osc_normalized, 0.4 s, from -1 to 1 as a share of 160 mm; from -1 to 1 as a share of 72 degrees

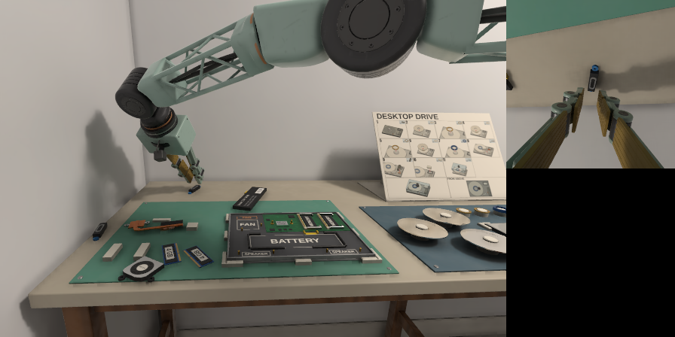R 922 -774 49, -21 -62 -75, 95 -32 0, 27. Base. Camera 781 57 288, -7 -97 -25, -100 6 1

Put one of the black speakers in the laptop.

[-0.003, -0.003, -0.097, -0.002, 0.005, -0.004, 0.70, 0.000, 0.000, 0.000]
